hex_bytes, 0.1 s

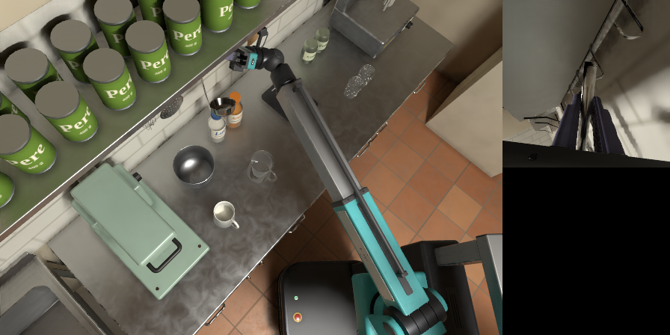R -83 837 652, -88 -42 -23, -45 55 71, 17. Camera 1408, 8 94 34, 100 -9 0

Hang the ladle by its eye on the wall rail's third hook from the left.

7CD8227ED800800800FF0
